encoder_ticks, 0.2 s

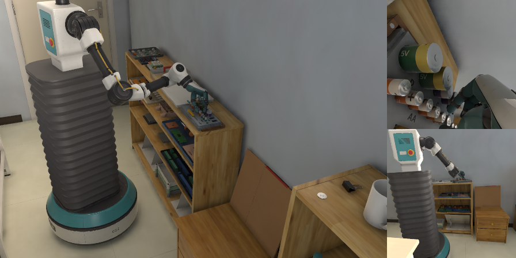R joints 1 39 95 -11 -81 22, 379 -583 925, -33 -54 -77, 86 -52 -1, 10, tips 16 29 124, 15 65 126, 7 44 71, -10 41 62, -22 39 58. Torso joints 405. Base. Camera -681 -1734 1723, 57 65 -50, 76 -65 3
2063,2489,3130,1921,1126,2304,10,16,29,124,15,65,126,7,44,71,-10,41,62,-22,39,58,405,0,0,2048

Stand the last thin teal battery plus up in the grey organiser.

2068,2505,3157,1938,1095,2296,10,15,29,124,15,65,126,6,44,72,-10,41,63,-21,39,60,405,0,0,2048
